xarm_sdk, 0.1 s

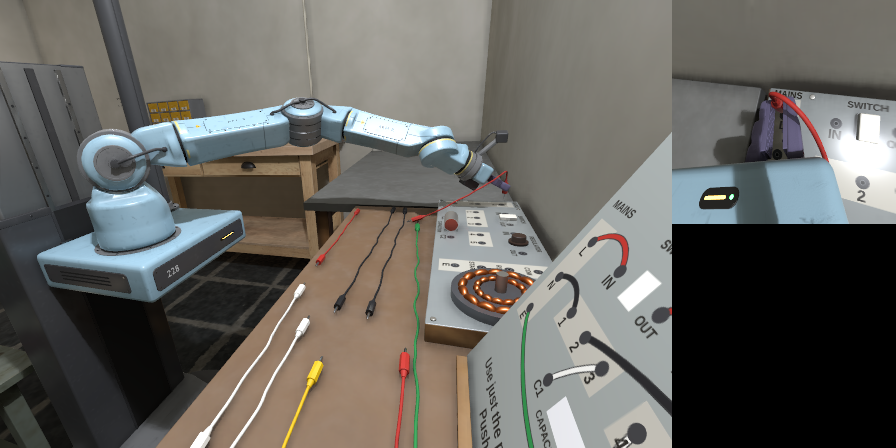R 822 367 81, 81 25 -53, 30 -95 0, 11. Base. Camera 693 -494 304, -31 88 -35, 95 31 -7
arm.set_servo_cartesian([822.3, 366.7, 80.9, -179.5, -58.1, 16.9])
arm.set_gripper_position(128)
base.move(0.0, 0.0, 0.0)

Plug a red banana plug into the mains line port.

arm.set_servo_cartesian([822.2, 366.5, 81.3, -179.4, -58.1, 16.8])
arm.set_gripper_position(6)
base.move(0.0, -0.1, 0.0)
